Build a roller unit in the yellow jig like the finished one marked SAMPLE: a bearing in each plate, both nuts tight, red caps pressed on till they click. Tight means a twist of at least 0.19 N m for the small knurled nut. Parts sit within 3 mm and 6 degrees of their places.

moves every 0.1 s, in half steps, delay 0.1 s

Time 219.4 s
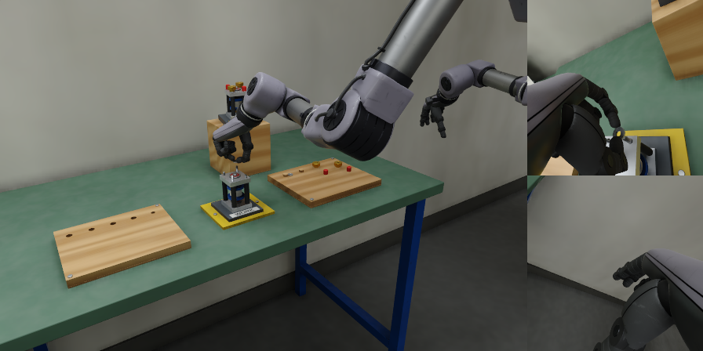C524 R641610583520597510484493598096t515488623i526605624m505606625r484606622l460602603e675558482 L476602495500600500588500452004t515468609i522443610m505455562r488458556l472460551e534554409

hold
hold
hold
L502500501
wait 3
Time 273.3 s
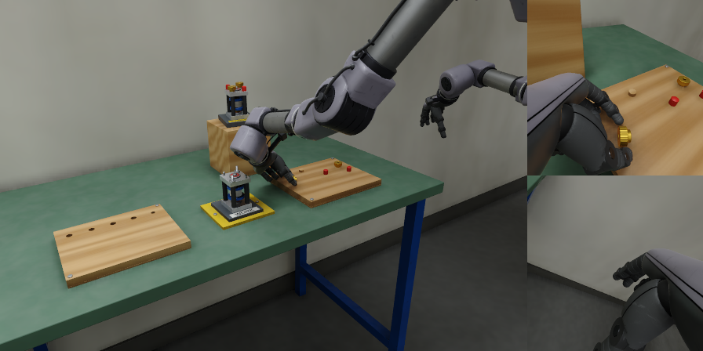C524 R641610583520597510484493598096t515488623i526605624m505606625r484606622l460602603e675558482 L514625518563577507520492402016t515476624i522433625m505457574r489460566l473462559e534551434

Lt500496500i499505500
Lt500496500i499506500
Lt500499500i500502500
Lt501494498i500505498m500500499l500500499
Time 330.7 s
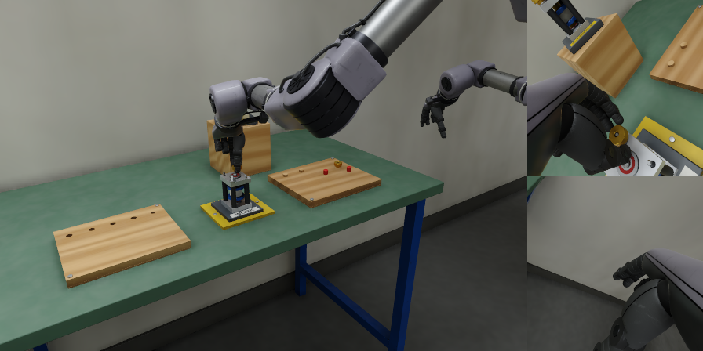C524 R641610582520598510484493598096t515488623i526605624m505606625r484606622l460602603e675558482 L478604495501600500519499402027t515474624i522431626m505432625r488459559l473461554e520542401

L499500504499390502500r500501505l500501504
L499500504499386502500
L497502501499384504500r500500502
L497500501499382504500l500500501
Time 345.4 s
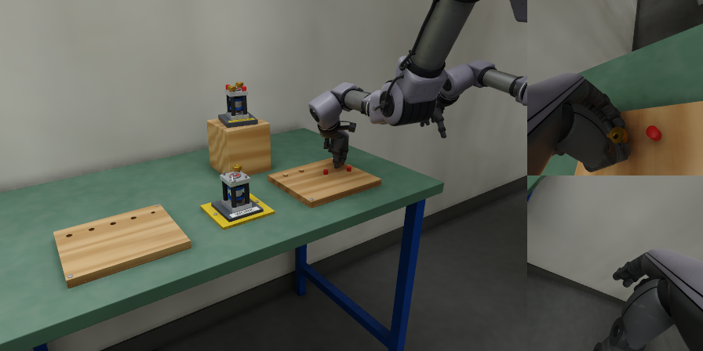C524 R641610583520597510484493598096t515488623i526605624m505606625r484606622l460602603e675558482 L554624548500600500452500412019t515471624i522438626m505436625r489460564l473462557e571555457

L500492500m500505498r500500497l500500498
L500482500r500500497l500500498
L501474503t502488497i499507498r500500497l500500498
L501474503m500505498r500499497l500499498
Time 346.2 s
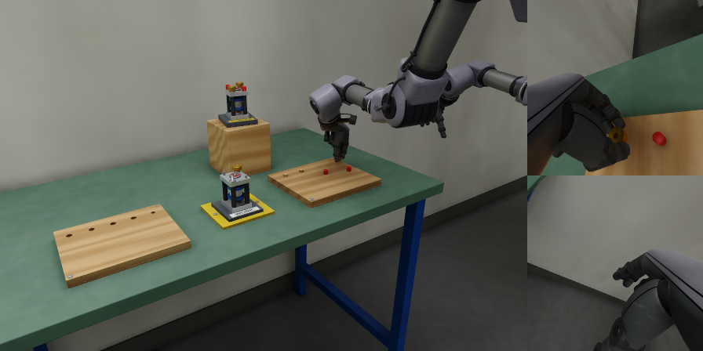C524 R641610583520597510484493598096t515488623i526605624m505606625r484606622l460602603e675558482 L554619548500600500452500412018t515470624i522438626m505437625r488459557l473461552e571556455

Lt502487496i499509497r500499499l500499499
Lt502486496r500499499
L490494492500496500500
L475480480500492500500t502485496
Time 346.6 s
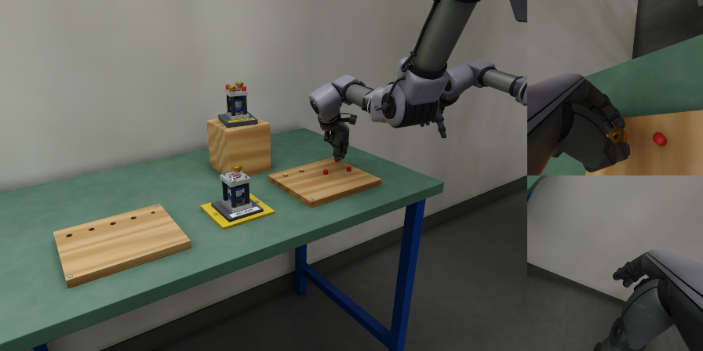C524 R641610583520597510484493598096t515488623i526605624m505606625r484606622l460602603e675558482 L554619548500600500452500412018t515470624i522439626m505437625r488458556l472460551e571556455

L455470461500482500500
L435468445500470500500
L426470436500462500500t501484495
L423472432500460500500
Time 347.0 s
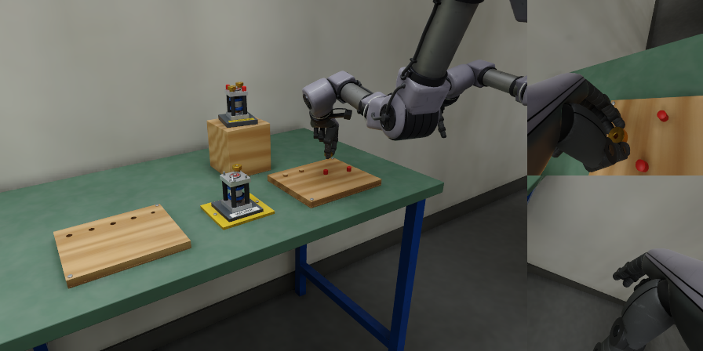C524 R641610583520598510484493598096t515488623i526605624m505606625r484606622l460602603e675558482 L543612538500600500468500405018t515470624i522439626m505437625r488457556l472460551e568560446

L424474435500460500500
L424476435500460500500
L420476433500460500500
L422478434500460500500
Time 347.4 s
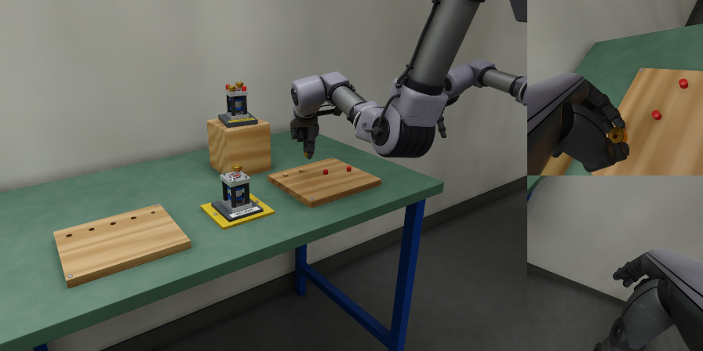C524 R641610583520598510484493598096t515488623i526605624m505606625r484606622l460602603e675558482 L527607524500600501498501400018t514470624i522439626m505437625r488457556l472460551e560563429

L422478434500460500500
L423478432500460500500
L422480434500460500500t503485496i499509497m500507497
L420480433499460502500
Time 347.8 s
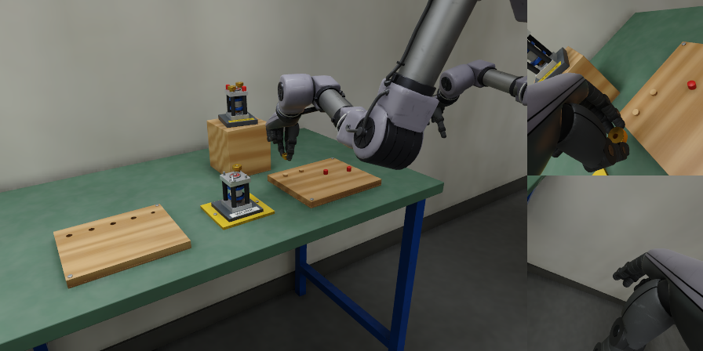C524 R641610583520598510484493598096t515488623i526605624m505606625r484606622l460602603e675558482 L510602509500600501528501404018t514470624i522439626m505437625r488457556l472460551e548561413

L420482433500460500500
L422484434500460500500
L421484432498460499500
L421486432500460500500
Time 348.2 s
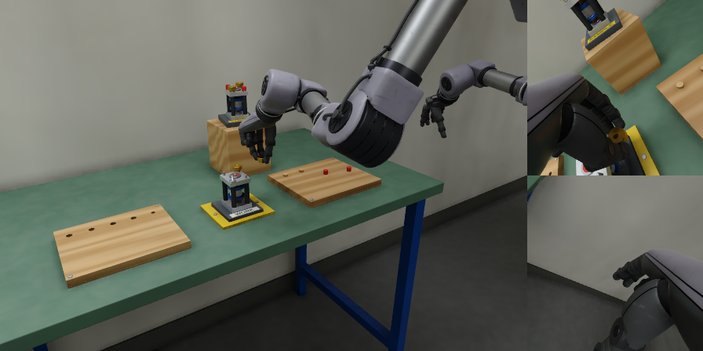C524 R641610583520598510484493598096t515488623i526605624m505606625r484606622l460602603e675558482 L493598495500600501555501417018t515470624i522439626m505437625r488457556l472460551e535552398

L427492438500466500500
L439500447499478502500
L458504463499488502500
L477504481
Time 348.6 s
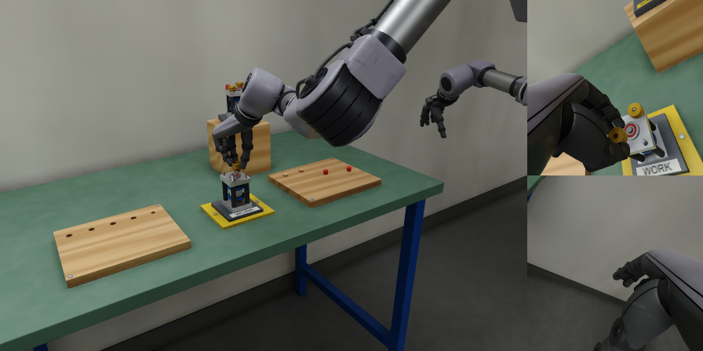C524 R641610583520598510484493598096t515488623i526605624m505606625r484606622l460602603e675558482 L478597482500600500571501430018t515470624i522439626m505437625r488457556l472460551e522539387

L490502492
hold
hold
hold
L499502502
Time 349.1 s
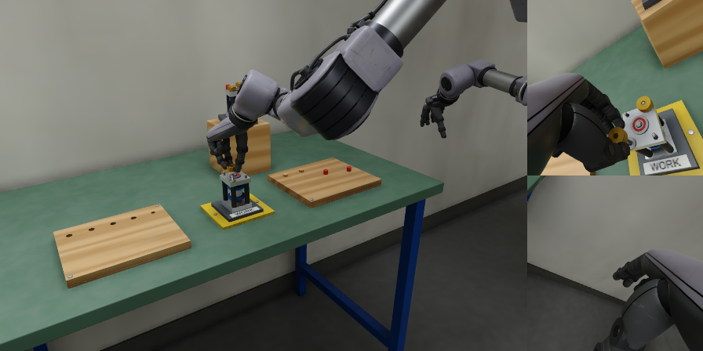C524 R641610583520597510484493598096t515488623i526605624m505606625r484606622l460602603e675558482 L476597480499600500572501431018t515470624i522439626m505437625r488457556l472460551e520536386

L499506502498500499500
L499508502
L500510500
L500512500
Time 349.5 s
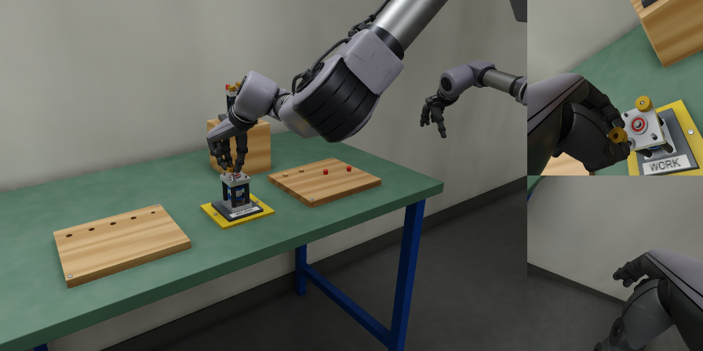C524 R641610583520597510484493598096t515488623i526605624m505606625r484606622l460602603e675558482 L476598481500600500572500431018t515470624i522439626m505437625r488457556l472460551e521538387

L500510500
L499510502
L500510500
L500510500
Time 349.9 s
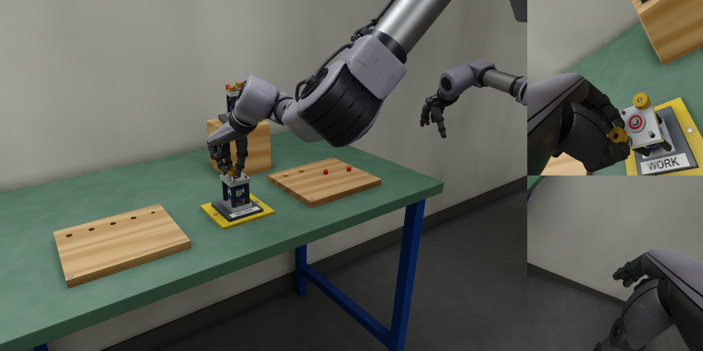C524 R641610583520597510484493598096t515488623i526605624m505606625r484606622l460602603e675558482 L476601481500600500572500431018t515470624i522439626m505437625r488457556l472460551e523540388

L500510500
L500508500
hold
hold
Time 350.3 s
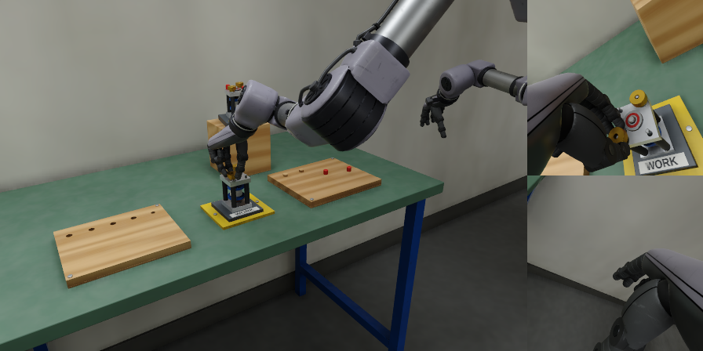C524 R641610583520597510484493598096t515488623i526605624m505606625r484606622l460602603e675558482 L476603481500600500572500431018t515471624i522439626m505437625r488457556l472460551e524541388

L501502498501518498500t501483495
L501502498501540498500i499509497
L501502498500560500500
L501502498500574500500
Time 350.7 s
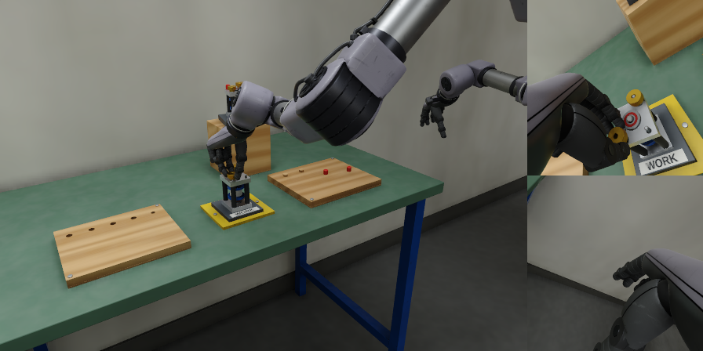C524 R641610583520598510484493598096t515488623i526605624m505606625r484606622l460602603e675558482 L476603481500600500561500421017t515470624i522439625m505437625r488457556l472460551e521538387

L501502496500580500500
L500502496500578500500
L500502496499578497500
L500502496499582497500
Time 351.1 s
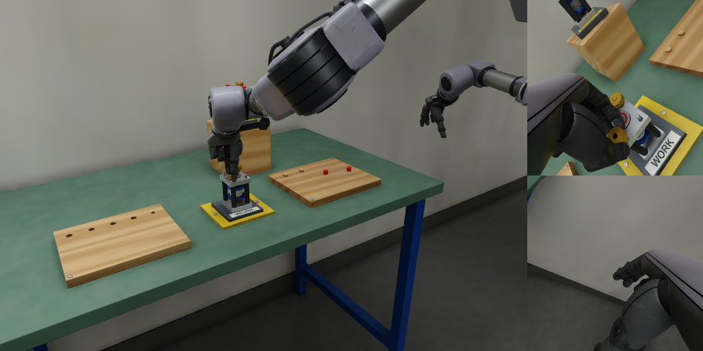C524 R641610583520597510484493598096t515488623i526605624m505606625r484606622l460602603e675558482 L477603480500600500510500400017t515470624i522439625m505437625r488457556l472460551e512527387

L498502495500588500500
L497502497500592500500
L497502497498600499500
L497502497498606499500
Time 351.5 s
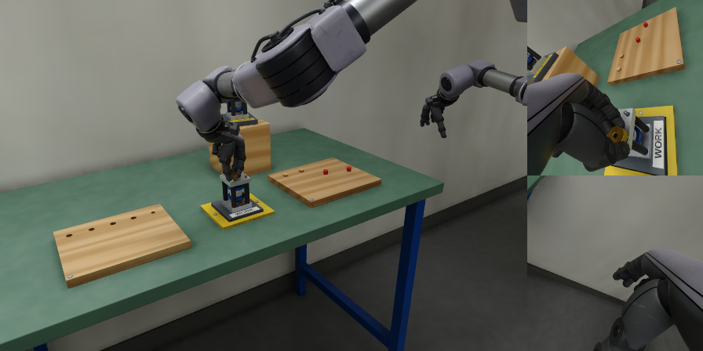C524 R641610583520597510484493598096t515488623i526605624m505606625r484606622l460602603e675558482 L476603480499600500449500414017t515470624i522438626m505437625r488457556l472460551e509529400

L497502497498610499500
L499502497498596499500
L500500500496554499500
L502500501496518499500
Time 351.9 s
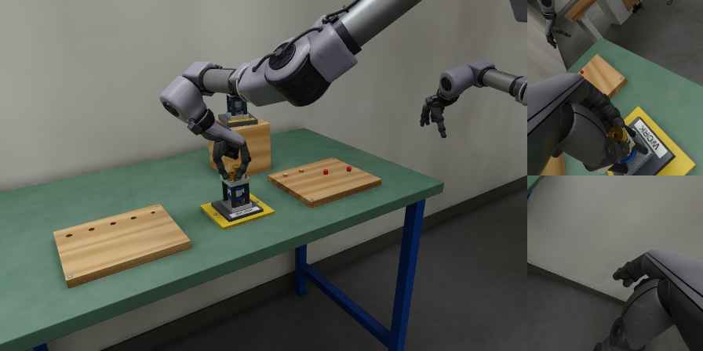C524 R641610583520597511484493598096t515488623i526605624m505606625r484606622l460602603e675558482 L476603479500600502404500472017t515469624i522438626m505436625r488457556l472460551e512534428

hold
hold
L501500498500496500500t501490497i499507498m500505498
L503500499500490500500t500497500i500502500m500501500
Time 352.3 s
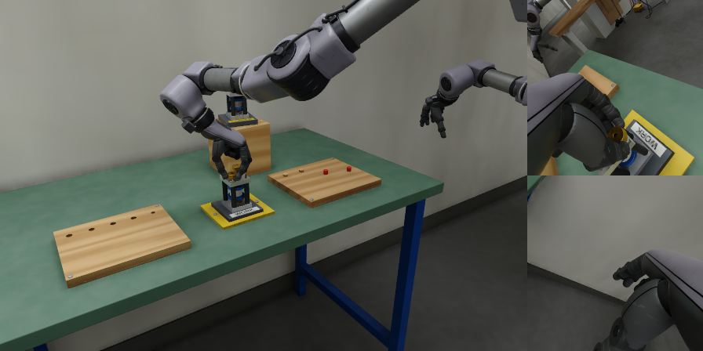C524 R641610583520597510484493598096t515488623i526605624m505606625r484606622l460602603e675558482 L476603479501600500402501480017t515470624i522438626m505436625r488457556l472460551e513533433

L501500498499486502500t501500500i500499500m500499500
L500500500500484500500t501500500
L500500500500476500500i500499500m500499500
L500498500500464500500t500500499i500498500m500499500
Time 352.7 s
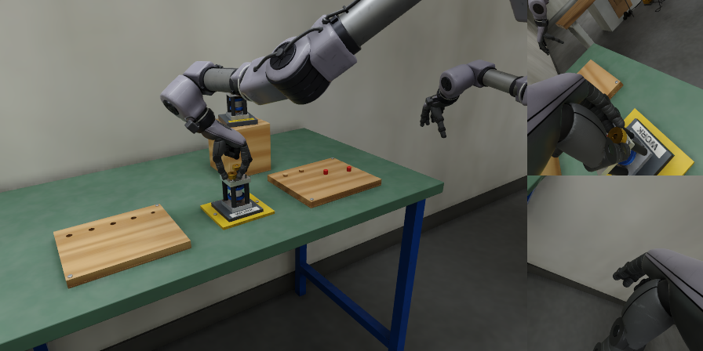C524 R641610583520598510484493598096t515488623i526605624m505606625r484606622l460602603e675558482 L476603479500600500404500471021t515472625i522437626m505435625r488457556l472460551e512534428

L501500498500440500500t500503500i500496500m500496500
L500500500500416500500t500503500i500496500m500496500
L502500501500400500500m500498500r500500501
L503500503502396501500i500498500r500502505l500501504
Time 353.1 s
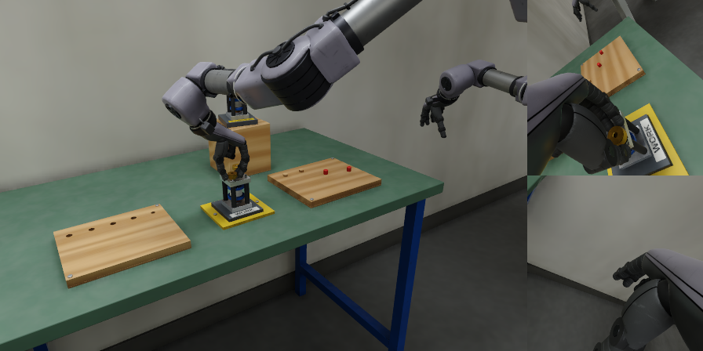C524 R641610583520598510484493598096t515488623i526605624m505606625r484606622l460602603e675558482 L476603479500600499426499433027t515474624i522433626m505432625r488457556l472460551e510532411

L505500504504402501500m500501500r500503506
L503500503504414500500r500502506l500501505
L501500503504422500500r500500505l500501504
L501500503502422501500r500500504l500501504
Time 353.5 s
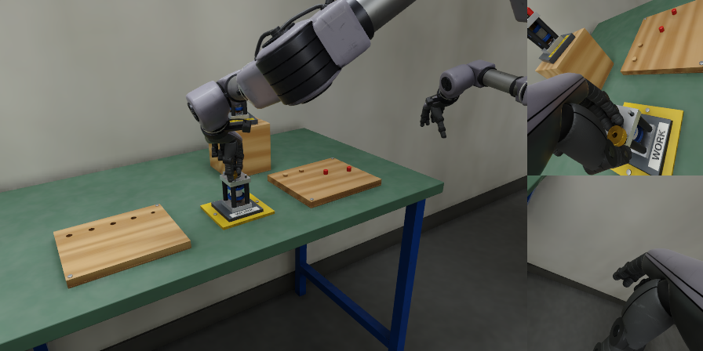C524 R641610583520598510484493598096t515488623i526605624m505606625r484606622l460602603e675558482 L476603480500600498487498401028t515475624i522432626m505432625r489460562l473461555e509525391

L502498505501424503500
L500498504501418503500
L499500504501404503500
L497502503501392503500
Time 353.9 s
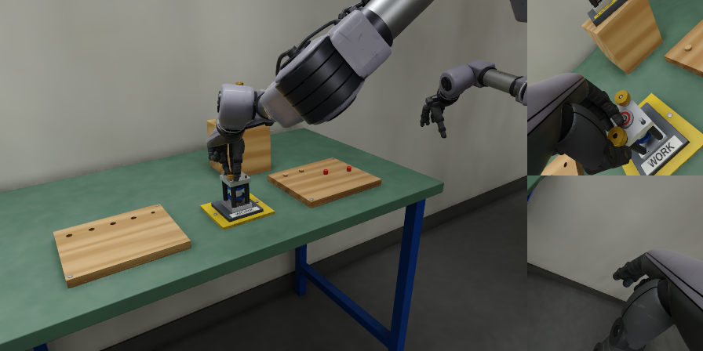C524 R641610583520598510484493598096t515488623i526605624m505606625r484606622l460602603e675558482 L477603480501600499543498410028t515475624i522431626m505432625r489460565l473462559e517532386

L496500505500390504500
L497498503499390504500
L497500503497386501500
L497500501497386501500
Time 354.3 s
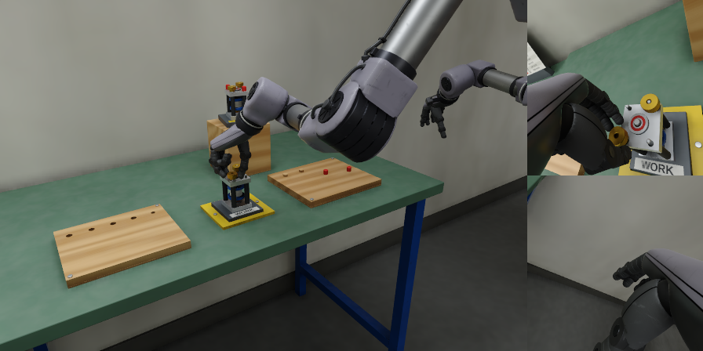C524 R641610583520597510484493598096t515488623i526605624m505606625r484606622l460602603e675558482 L476603481501600501595499468028t515475624i522431626m505432625r489460566l473462559e532550396

L497500501497386503500
L498500499497386501500
L500498500496388500500
L498496499496404500500
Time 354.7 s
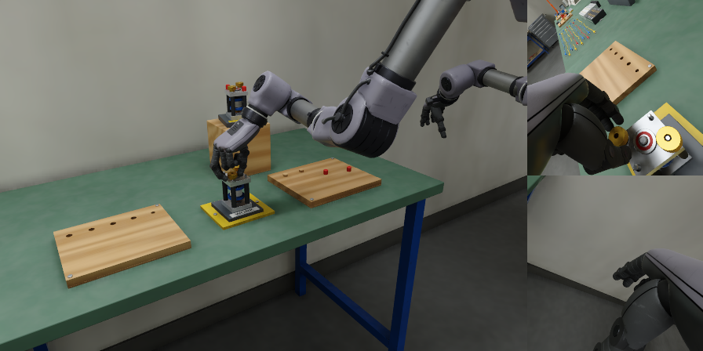C524 R641610583520597511484493598096t515488623i526605624m505606625r484606622l460602603e675558482 L476603481501600502587498550028t515475624i522431626m505432625r489460566l473462559e540557422

L500498500496442500500
hold
L503500499
hold
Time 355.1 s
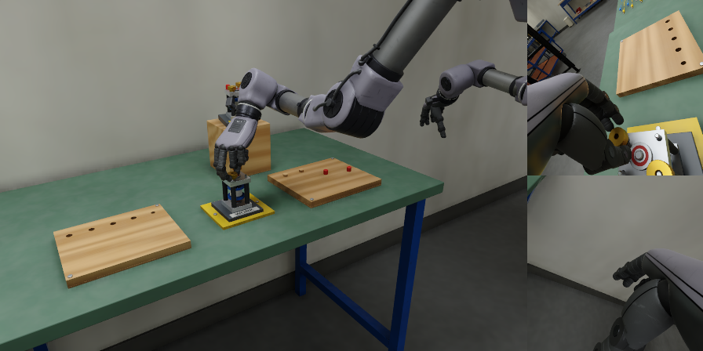C524 R641610583520597510484493598096t515488623i526605624m505606625r484606622l460602603e675558482 L475603480500600500556500583028t515475624i522431626m505432625r489460566l473462559e538554435

hold
L500500500500502500500t500499500i500502499
L500500500500504500500t500496500i499506499m500504500
L500500500500506500500t500495500
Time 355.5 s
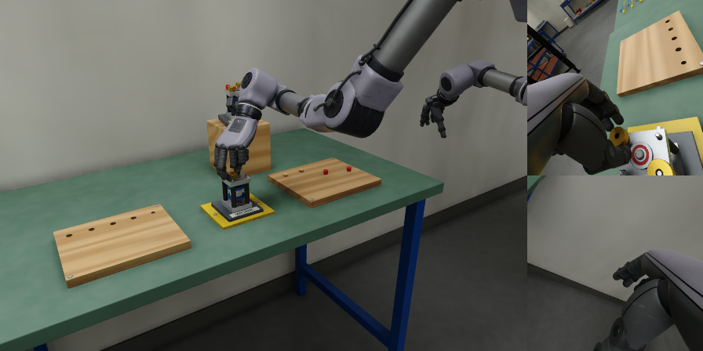C524 R641610583520597510484493598096t515488623i526605624m505606625r484606622l460602603e675558482 L475603480500600500556500583028t515475624i522432626m505432625r489460566l473462559e538554435

L500500500500510500500t500495500m500505500
L500500500500514500500t500501500i500499500m500505500
L500500500500518500500t500498499i500499500m500501500
L500500500500532500500t501491498i500503500m500502499r500500499l500500499
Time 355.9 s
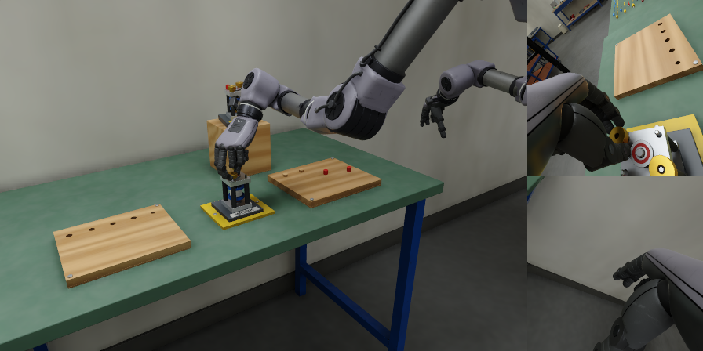C524 R641610583520597510484493598096t515488623i526605624m505606625r484606622l460602603e675558482 L475603480500600500562500578021t515472625i522436625m505437626r489460566l473462559e539554434

L500500500500548500500t501486496i500506498m500504497r500500497l500500497
L500500500502574501500t500492498i500503499m500503498
L500500500502594501500t500491498i500504499r500500497l500500498
L500500500500606500500t500490497m500505498r500500497l500500498
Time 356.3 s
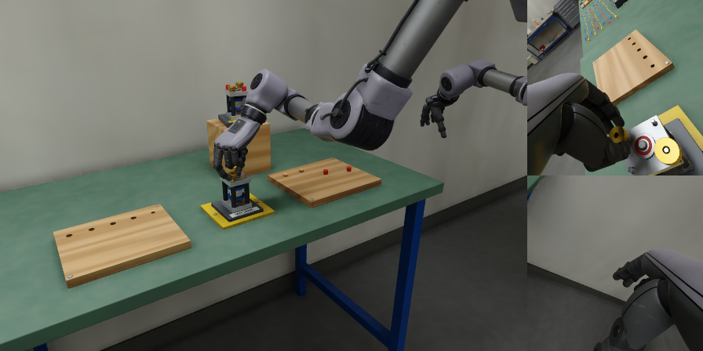C524 R641610583520597510484493598096t515488623i526605624m505606625r484606622l460602603e675558482 L476603481500600500586500551019t515470624i522437625m505436625r489460563l473462557e540557423

L498500499501608498500t500488497i500505499l500500498
L499500497503608499500t501486496i500506498m500506498r500500497l500500498
L501498498503608499500t501484495m500506498l500499498
L501498498503608499500t501483495i500506498m500506498r500499497l500499498
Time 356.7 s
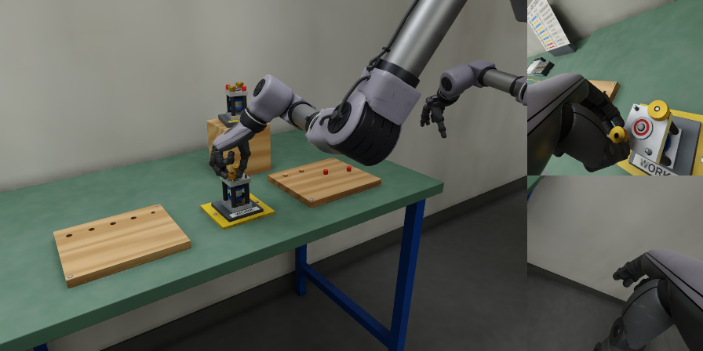C524 R641610583520598510484493598096t515488623i526605624m505606625r484606622l460602603e675558482 L476603481500600499597499475018t515470624i522437625m505437624r489460560l473462554e534552399

L498500499503608499500i499507498l500499498
L498498499503596499500m500507497l500499498
L498498499503584499500r500499499
L498500499501580498500
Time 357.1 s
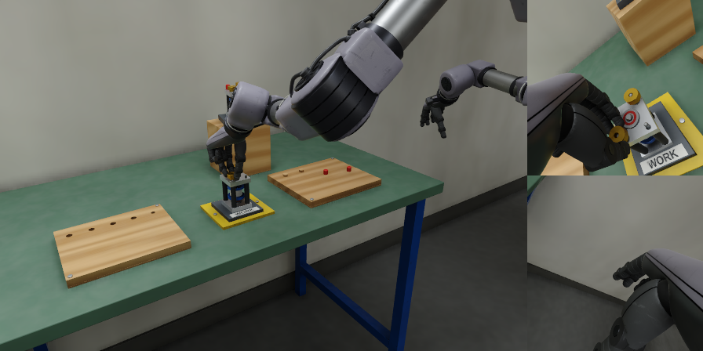C524 R641610582520598510484493598096t515488623i526605624m505606625r484606622l460602603e675558482 L476603480500600499552499414018t515469624i522437625m505437625r488459557l472461552e519535386

L496500499501578498500
L496500499501576498500r500499499
L496500499501582498500
L496500499501588498500
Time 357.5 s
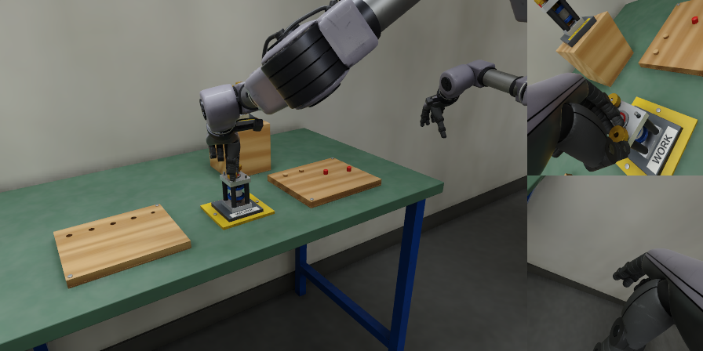C524 R641610583520597510484493598096t515488623i526605624m505606625r484606622l460602603e675558482 L476603480500600499496499400018t516469624i522437625m505437624r488458556l472460551e510526389

L498498499501594498500
L497498501500600500500t499485496
L497500501498606499500
L497500501498608499500
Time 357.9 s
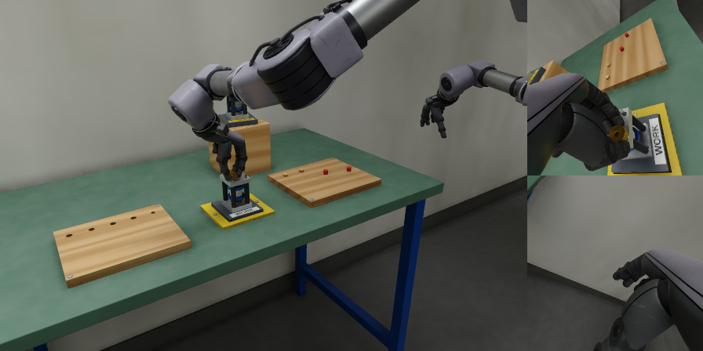C524 R641610583520597510484493598096t515488623i526605624m505606625r484606622l460602603e675558482 L476603480499600500433500426018t516468624i522436625m505436625r488457555l472460551e509531407

L499498502499596497500
L502498501497554497500
hold
hold
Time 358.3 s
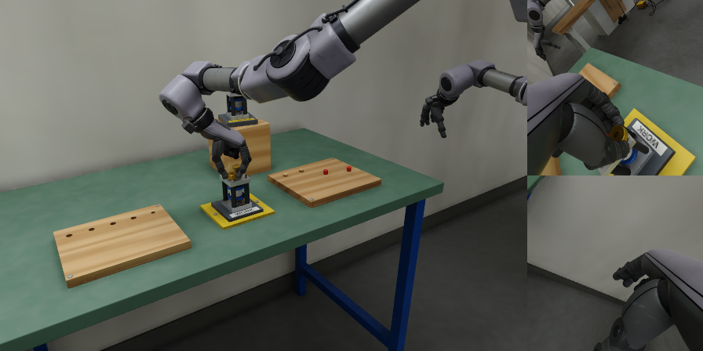C524 R641610583520597511484493598096t515488623i526605624m505606625r484606622l460602603e675558482 L475603480500600501402501480018t515468624i522436625m505436625r488457555l472460551e513533433

hold
L501498503500496500500t500491497i500505498m500506498
L502498501500490500500t500498500i500501500m500501500
L502498501500486500500t501500500i500499500m500499500
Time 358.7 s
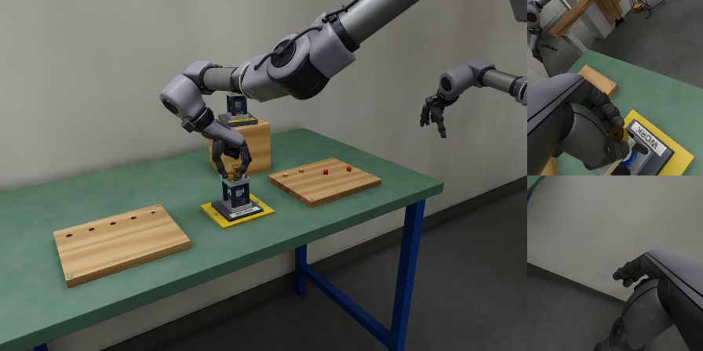C524 R641610583520597510484493598096t515488623i526605624m505606625r484606622l460602603e675558482 L476603480500600500402500479018t514469624i522436625m505436625r488457555l472460551e513533433

L499498502500484500500t501500500m500499500
L500500500500476500500i500499500m500499500
L500500500500462500500t500500499i500499500m500498500
L498500499500440500500t500502499i500496500m500496500
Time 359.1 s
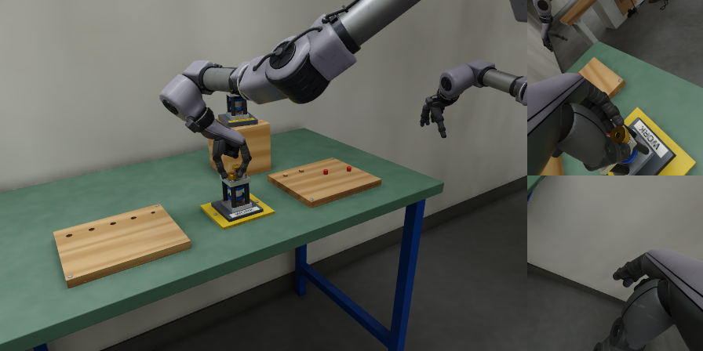C524 R641610583520598510484493598096t515488623i526605624m505606625r484606622l460602603e675558482 L476603480500600500406500466022t515471625i522435625m505435625r488457555l472460551e512534428

L500502500500418500500m500498500
L501500498502400501500t500502500i500498500
L503500499502394501500t500502500r500502505l500501504
L503500499503404499500r500503506
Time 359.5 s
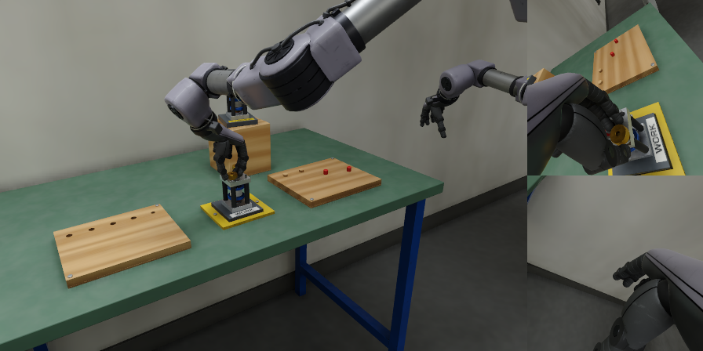C524 R641610583520598510484493598096t515488623i526605624m505606625r484606622l460602603e675558482 L475603480499600498439498420027t515473624i522431625m505432625r488457555l472460551e509531405

L503500503504416500500r500502506l500501505
L501500503504422501500r500500506l500501504
L501500503502422501500l500501504
L503500503502424501500r500500503
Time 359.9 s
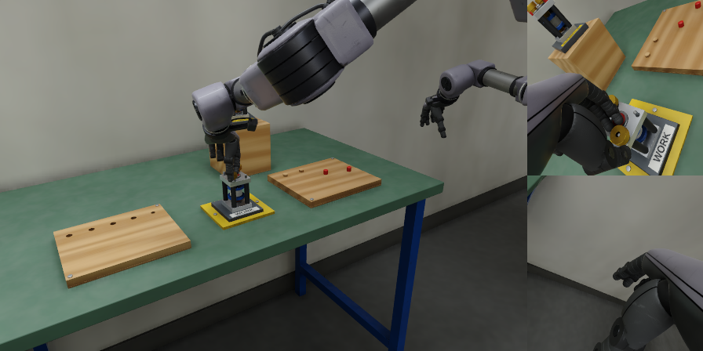C524 R641610583520598510484493598096t515488623i526605624m505606625r484606622l460602603e675558482 L476603480501600499501499400028t515475624i522431625m505432625r489460563l473462557e510526389

L501500503501422503500
L499500502501410503500
L499500504501396503500
L497500503499390504500
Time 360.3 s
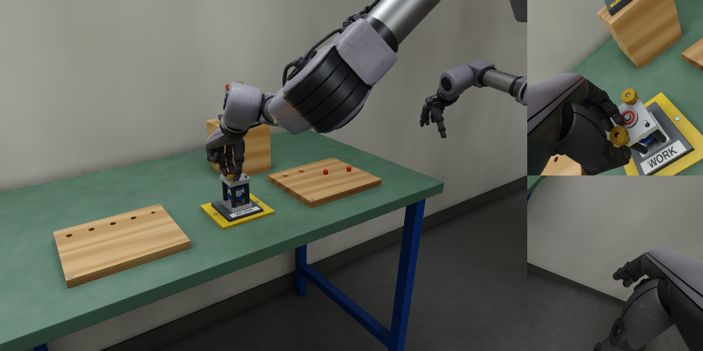C524 R641610583520598510484493598096t515488623i526605624m505606625r484606622l460602603e675558482 L476603480502600500558499418028t515475624i522431625m505432625r489460566l473462559e520536386

L497500501499388504500
L497500501499388504500
L497500501497388501500
L499500502497384501500
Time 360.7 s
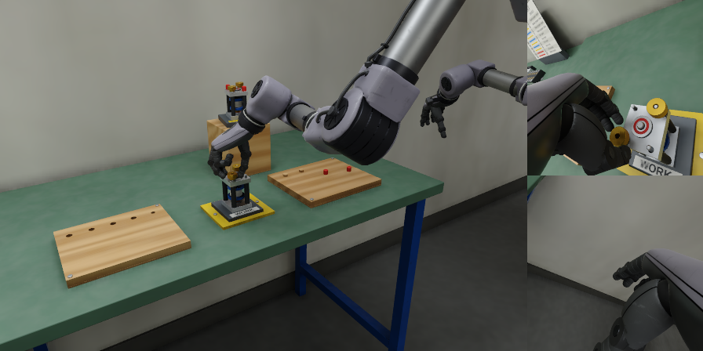C524 R641610583520597510484493598096t515488623i526605624m505606625r484606622l460602603e675558482 L476603480501600501599499486028t515475624i522431625m505432625r489460566l473462559e535553401

L499498502496386500500
L500498500496386500500
L500498500496400500500
L500498500496438500500
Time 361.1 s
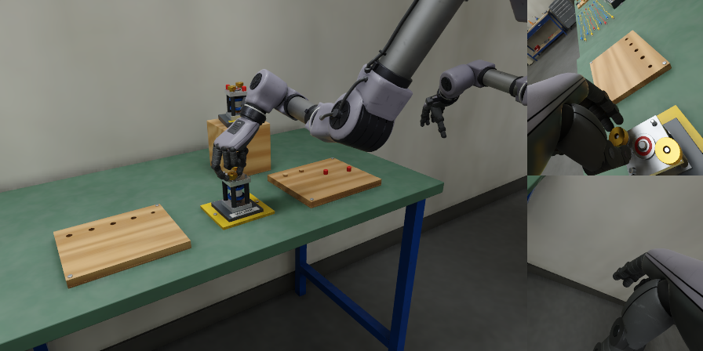C524 R641610583520597511484493598096t515488623i526605624m505606625r484606622l460602603e675558482 L475603481501600501576499565028t515475624i522431625m505432625r489460566l473462559e539556427

hold
hold
hold
L502500501500502500500t500499500i500501500m500502500
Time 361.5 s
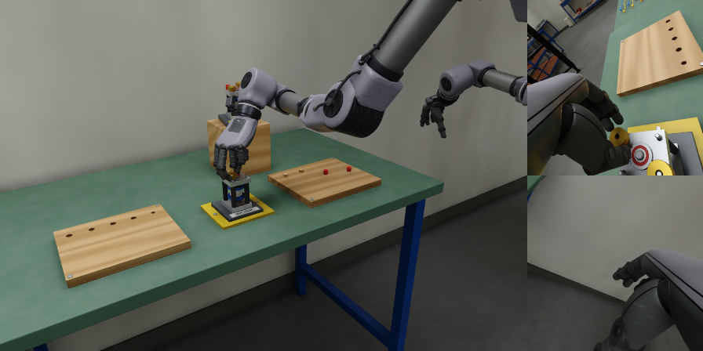C524 R641610582520597510484493598096t515488623i526605624m505606625r484606622l460602603e675558482 L475603480500600500556500583028t515475624i522431625m505432625r489460566l473462559e538553436

L502502501500504500500t500496500i500504500m500505500
L503502499500506500500
L501500498500510500500t500497500i500504500m500505500
L500500500500514500500t500502500i500504500m500499500
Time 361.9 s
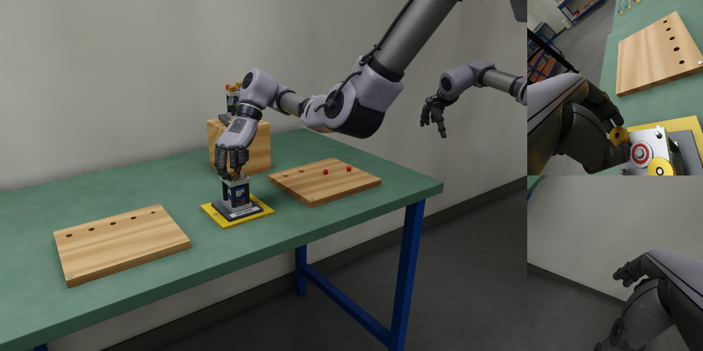C524 R641610583520597510484493598096t515488623i526605624m505606625r484606622l460602603e675558482 L476603480500600500558500582022t515472624i522434625m505436625r489460566l473462559e539554435

L500500500500518500500i500505500m500499500
L502500501500530500500t500499500i500501500m500501500
L502502501500548500500t501492499i500503499m500505499r500500499l500500499
L502502501500574500500t501490498i500504498m500506498r500500497l500500497
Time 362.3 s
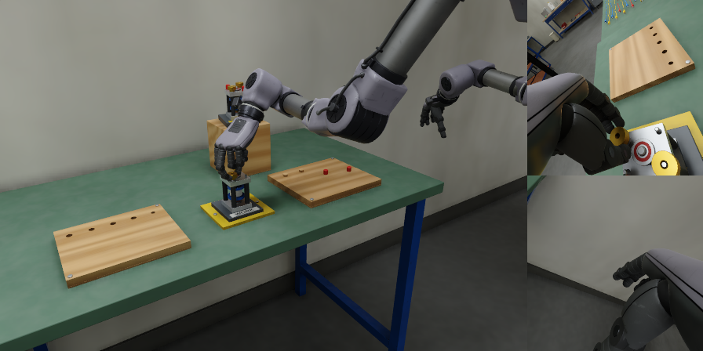C524 R641610583520598510484493598096t515488623i526605624m505606625r484606622l460602603e675558482 L476603480500600500570500572022t515473624i522436626m505436625r489460566l473462559e539555431

L500500500502596501500t501493498
L500500500503606499500t500492498i500505498m500505498r500500497l500500498
L500500500503606499500t500490497i500506498m500505498r500500497l500500498
L502500501503608499500t500488497m500506498l500500498
